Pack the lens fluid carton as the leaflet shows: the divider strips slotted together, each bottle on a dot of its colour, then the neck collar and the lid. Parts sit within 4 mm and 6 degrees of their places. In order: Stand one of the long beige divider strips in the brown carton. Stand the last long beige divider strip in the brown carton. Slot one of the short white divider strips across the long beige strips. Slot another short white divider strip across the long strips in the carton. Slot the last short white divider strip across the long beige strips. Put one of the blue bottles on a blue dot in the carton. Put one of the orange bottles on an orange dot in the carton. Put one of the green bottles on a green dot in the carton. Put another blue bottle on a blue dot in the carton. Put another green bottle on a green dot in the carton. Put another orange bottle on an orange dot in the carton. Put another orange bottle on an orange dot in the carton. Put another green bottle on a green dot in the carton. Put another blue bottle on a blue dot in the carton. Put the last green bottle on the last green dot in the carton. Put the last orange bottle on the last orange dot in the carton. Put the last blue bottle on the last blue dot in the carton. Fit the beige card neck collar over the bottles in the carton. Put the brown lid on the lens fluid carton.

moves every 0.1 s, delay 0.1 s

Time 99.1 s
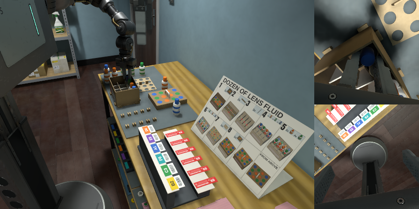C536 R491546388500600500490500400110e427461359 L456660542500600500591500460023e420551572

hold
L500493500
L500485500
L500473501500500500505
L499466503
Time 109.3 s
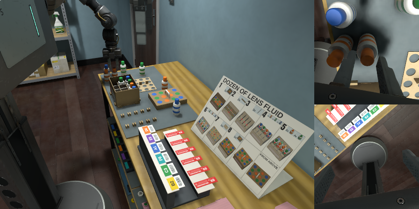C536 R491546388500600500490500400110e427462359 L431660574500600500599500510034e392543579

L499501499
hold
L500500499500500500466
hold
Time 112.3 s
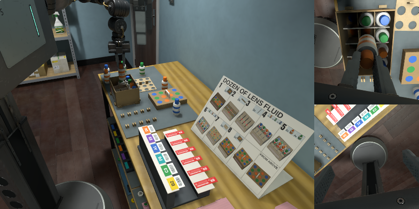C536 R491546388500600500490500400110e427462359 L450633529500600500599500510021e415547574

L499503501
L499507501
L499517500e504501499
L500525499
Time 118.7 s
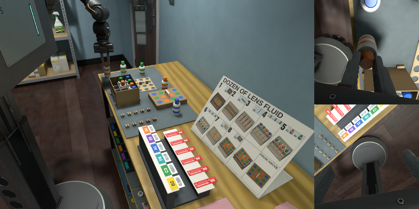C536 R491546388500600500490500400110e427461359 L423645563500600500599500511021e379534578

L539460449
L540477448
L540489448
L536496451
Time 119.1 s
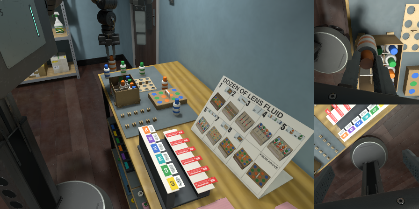C536 R491546388500600500490500400110e426462359 L437628543500600500599500510021e393539578

L532499454e564517487
L528503460e558507485
L524510467e549503484
L517513477e535502487
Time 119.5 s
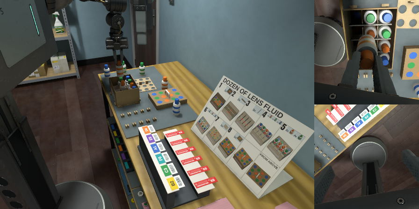C536 R491546388500600500490500400110e427461359 L449628525500600500599500511021e418546573

L508513488e519500492
L502509497
L500504500
L499501500
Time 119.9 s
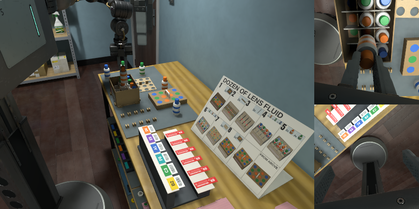C536 R491546388500600500490500400110e427462359 L454633519500600500599500510021e428546569

hold
hold
hold
hold
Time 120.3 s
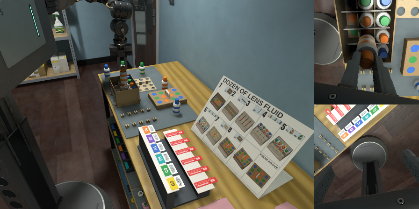C536 R491546388500600500490500400110e427462359 L454633519500600500599500510021e427546569

L500502500
L500507500
L500517499
L500526499
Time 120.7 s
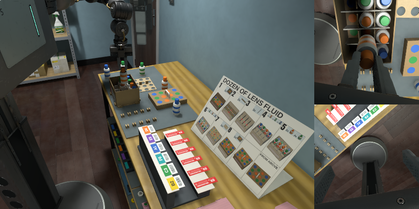C536 R491546388500600500490500400110e427462359 L454634519500600500599500510021e428547569

L499532500
L500534500
L500534500
L500533500
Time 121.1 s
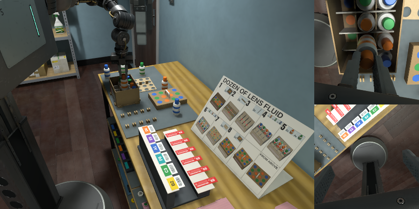C536 R491546388500600500490500400110e427462359 L454646519499600500599501510021e429552568

L499529500
L500524500
L500516500
L500508500500500499515
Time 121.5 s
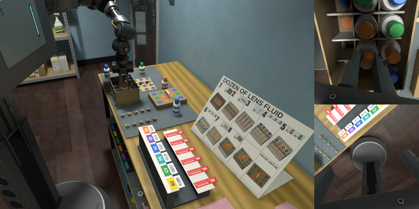C536 R491546388500600500490500400110e427462359 L454658519499600500599501510021e431558566

L499503500500500500505
hold
L500499499500500500500
hold
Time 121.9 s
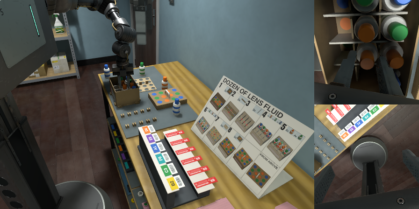C536 R491546388500600500490500400110e427462359 L454661519500600500599500510026e431559566

hold
hold
L500500500
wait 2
L500493500
L500485500e500490502
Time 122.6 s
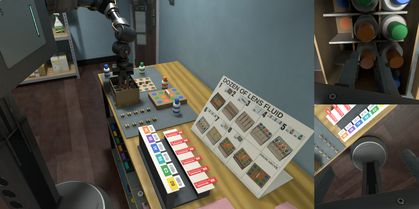C536 R491546388500600500490500400110e427462359 L454660519500600500599500510026e431559566

L500472501
L500466504
L504470515
L507482529
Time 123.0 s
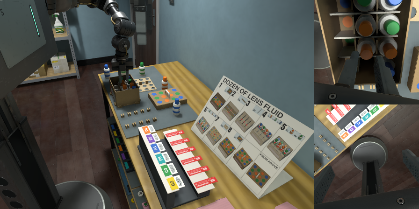C536 R491546388500600500490500400110e427462359 L454651519500600500599500510026e429554568

L511492544
L514497555500500500518
L515500561
L516500563
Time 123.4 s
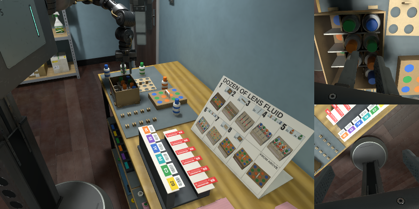C536 R491546388500600500490500400110e427462359 L458646535500600500599500510026e420549572

L516500563
L516499562
L516500562
L516500562
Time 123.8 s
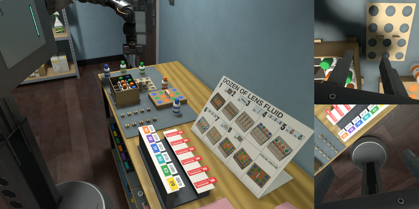C536 R491546388500600500490500400110e426462359 L465646559500600499599500510044e414548574

L516500561e516500496
L515501559
L513506549
L509513536
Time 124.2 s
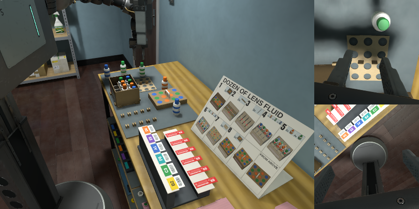C536 R491546388500600500490500400110e426462359 L472646583500600499599500510044e419548573

L506515520
L503512508
L500507501
hold
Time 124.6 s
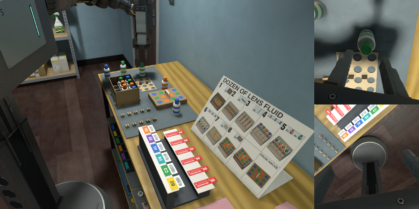C536 R491546388500600500490500400110e426462359 L475651593500600499599500510044e426552569

hold
L500500500
hold
hold
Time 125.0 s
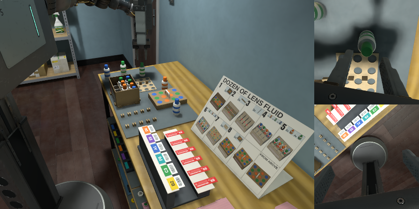C536 R491546388500600500490500400110e426462359 L474652593500600500599500510044e426552569

L500504500500500500490
L500510500
L500518500
L500523500
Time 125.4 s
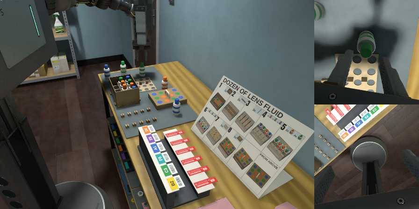C536 R491546388500600500490500400110e426462359 L475654593500600500599500510037e427553569

L500520500
L500513500
hold
hold
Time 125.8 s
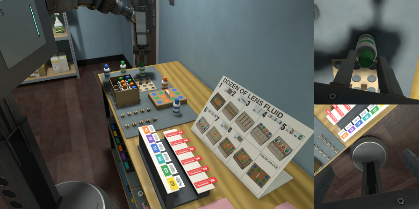C536 R491546388500600500490500400110e426462359 L475661594500600500599500510034e430558567

L500499499
L500499499500500500466
hold
hold
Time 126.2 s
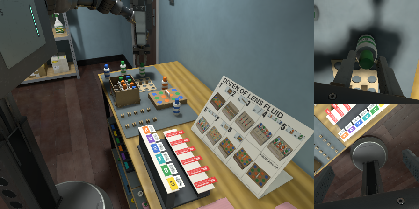C536 R491546388500600500490500400110e426462359 L475661593500600500599500510034e430558567

L500500500
hold
hold
hold
hold
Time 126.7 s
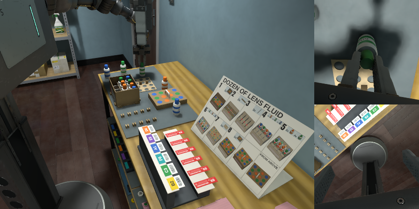C536 R491546388500600500490500400110e426462359 L475661593500600500599500510021e430558567

L500494500
L500485498
L499468492
L496453482
L493443465
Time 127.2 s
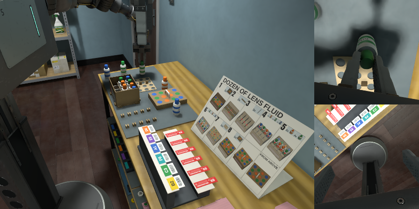C536 R491546388500600500490500400110e426462359 L475656592500600500599500510021e427554569

L490441450
L489448440
L489459436
L489475435
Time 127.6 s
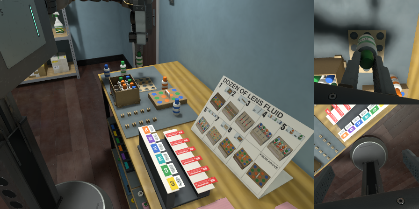C536 R490546388500600500490500400110e427462359 L471634576501600501599499510021e414545575

L489488435
L489496435
L488499435e519499495
L487500434e526499493
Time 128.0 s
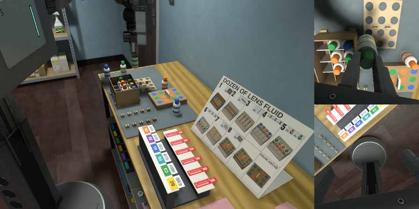C536 R491546388500600500490500400110e426462359 L466627551501600501599499510021e414544575

L488501433e534498489
L489501434e541496485
Re500500500 L489501437e547490479
Re500500500 L490507448e545489478
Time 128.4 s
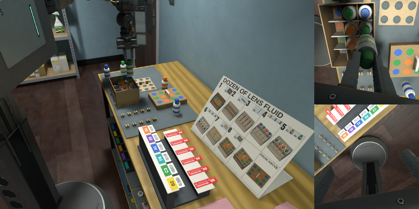C536 R491546388500600500490500400110e427462359 L461627525501600501599499510021e426543570

L492513461e538491478
L495514478
L497512490
hold
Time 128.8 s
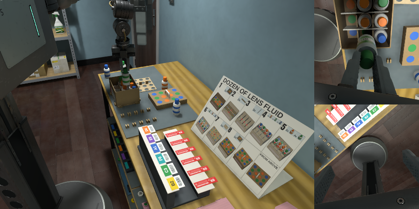C536 R491546388500600500490500400110e426462359 L458631509500600500599500510021e440540562

hold
L500500500
hold
hold
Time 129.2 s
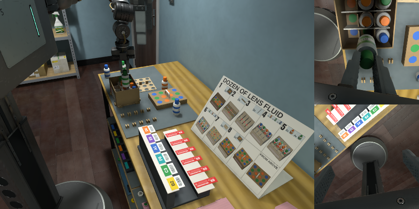C536 R491546388500600500490500400110e426462359 L458633509500600500599500510021e441541562

hold
L500503500
L501507500
L501517500
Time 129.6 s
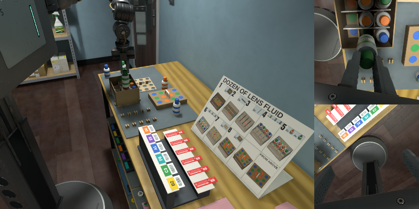C536 R491546388500600500490500400110e426462359 L458634509500600500599500510021e441541562

L501525500
L500532500
L500533500
L499535500
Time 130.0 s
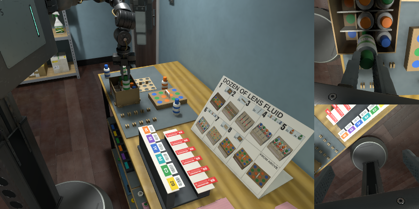C536 R491546388500600500490500400110e426462359 L458643509500600500599500510021e442546560

L499533500e505516494
L499529500
L500524500
L500516500
